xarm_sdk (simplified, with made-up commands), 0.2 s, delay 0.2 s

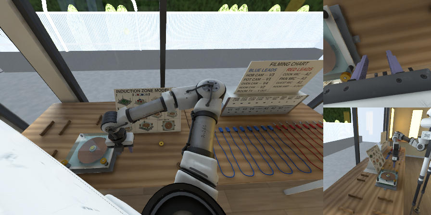R 393 311 99, 0 -1 -100, 50 -87 1, 44. Base. Camera 245 36 632, 66 32 -68, 44 -90 0
arm.set_servo_cartesian([393.2, 311.0, 99.0, 179.6, 0.4, 29.9])
arm.set_gripper_position(344)
base.move(0.0, 0.0, 0.0)

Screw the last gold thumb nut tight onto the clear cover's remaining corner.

arm.set_servo_cartesian([467.5, 251.7, 83.7, 179.8, 0.4, 57.6])
